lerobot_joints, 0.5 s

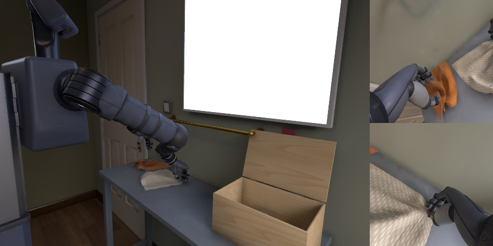R joints 59 18 -96 70 24 -64 95, 617 -98 14, 3 -1 -100, 95 -31 3, 0, tips 16 44 121, 21 59 124, 5 58 124, -13 56 122, -27 57 109. L joints 79 43 -105 86 54 -37 48, 627 207 128, 0 0 -100, -96 28 0, 45, tips 15 -17 124, 21 -77 125, 4 -77 125, -12 -78 121, -28 -79 109. Torso joints 800. Camera -224 -815 506, 77 62 -15, 63 -77 1
{"right_j1.pos": 59.4, "right_j2.pos": 18.1, "right_j3.pos": -95.7, "right_j4.pos": 69.9, "right_j5.pos": 23.7, "right_j6.pos": -63.8, "right_j7.pos": 95.0, "right_grip.pos": 0, "right_thumb_x.pos": 15.7, "right_thumb_y.pos": 44.1, "right_thumb_z.pos": 120.8, "right_index_x.pos": 21.5, "right_index_y.pos": 58.8, "right_index_z.pos": 124.4, "right_middle_x.pos": 4.7, "right_middle_y.pos": 57.6, "right_middle_z.pos": 123.9, "right_ring_x.pos": -12.5, "right_ring_y.pos": 55.8, "right_ring_z.pos": 121.8, "right_little_x.pos": -27.1, "right_little_y.pos": 57.3, "right_little_z.pos": 109.4, "left_j1.pos": 78.9, "left_j2.pos": 43.4, "left_j3.pos": -105.1, "left_j4.pos": 86.2, "left_j5.pos": 53.8, "left_j6.pos": -37.4, "left_j7.pos": 48.0, "left_grip.pos": 47, "left_thumb_x.pos": 15.3, "left_thumb_y.pos": -16.8, "left_thumb_z.pos": 124.5, "left_index_x.pos": 21.2, "left_index_y.pos": -77.3, "left_index_z.pos": 125.3, "left_middle_x.pos": 3.9, "left_middle_y.pos": -76.9, "left_middle_z.pos": 125.5, "left_ring_x.pos": -12.3, "left_ring_y.pos": -77.6, "left_ring_z.pos": 121.4, "left_little_x.pos": -28.0, "left_little_y.pos": -79.4, "left_little_z.pos": 108.8, "t1.pos": 800.0}

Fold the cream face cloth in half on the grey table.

{"right_j1.pos": 59.8, "right_j2.pos": 20.2, "right_j3.pos": -95.5, "right_j4.pos": 72.2, "right_j5.pos": 24.0, "right_j6.pos": -61.4, "right_j7.pos": 93.8, "right_grip.pos": 0, "right_thumb_x.pos": 16.6, "right_thumb_y.pos": 53.2, "right_thumb_z.pos": 116.9, "right_index_x.pos": 20.8, "right_index_y.pos": 50.4, "right_index_z.pos": 121.5, "right_middle_x.pos": 4.7, "right_middle_y.pos": 55.9, "right_middle_z.pos": 123.2, "right_ring_x.pos": -12.5, "right_ring_y.pos": 55.9, "right_ring_z.pos": 121.8, "right_little_x.pos": -27.0, "right_little_y.pos": 57.2, "right_little_z.pos": 109.4, "left_j1.pos": 79.4, "left_j2.pos": 41.6, "left_j3.pos": -106.4, "left_j4.pos": 85.1, "left_j5.pos": 53.5, "left_j6.pos": -36.9, "left_j7.pos": 49.6, "left_grip.pos": 49, "left_thumb_x.pos": 15.3, "left_thumb_y.pos": -15.8, "left_thumb_z.pos": 124.5, "left_index_x.pos": 21.3, "left_index_y.pos": -77.9, "left_index_z.pos": 125.3, "left_middle_x.pos": 3.9, "left_middle_y.pos": -77.7, "left_middle_z.pos": 125.5, "left_ring_x.pos": -12.3, "left_ring_y.pos": -78.6, "left_ring_z.pos": 121.4, "left_little_x.pos": -27.8, "left_little_y.pos": -80.1, "left_little_z.pos": 108.8, "t1.pos": 798.5}
